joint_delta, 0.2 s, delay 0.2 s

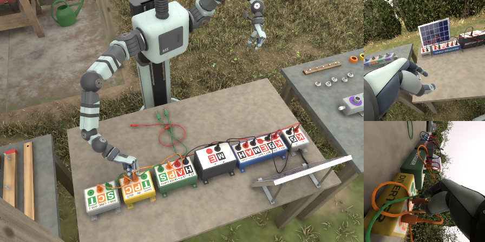R joints 108 58 0 64 -55 -16 -107, 577 -485 88, 72 -14 -68, 40 88 26, 3, tips 9 28 104, 14 50 106, 6 38 52, -9 36 46. L joints 160 17 -73 126 -70 -22 -21, 346 373 254, 6 -54 -84, -99 -12 0, 14, tips 13 -21 104, 13 -58 105, 5 -37 62, -8 -34 56. Torso joints 713. Base. Camera 1137 -600 1238, -49 32 -81, 55 83 0

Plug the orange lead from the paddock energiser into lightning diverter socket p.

R505500497503502500499501t504495500i500505499m500499508r500499506 L500500500500500500500501t500500500i500500500m500500500r500500500 B500500500
